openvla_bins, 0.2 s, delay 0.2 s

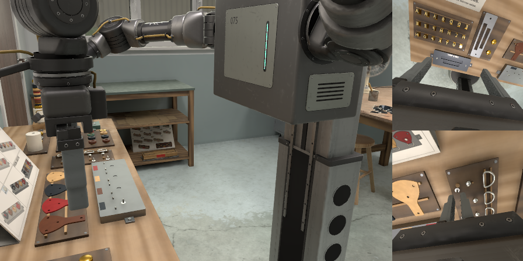R -458 80 1131, -1 96 29, -35 -28 89, 14. L -156 60 411, -1 96 29, -39 -27 88, 110. Base. Camera 450, 1 -96 -29

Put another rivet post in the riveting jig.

128 135 130 128 128 128 32 128 128 128 128 128 128 255 128 128 128
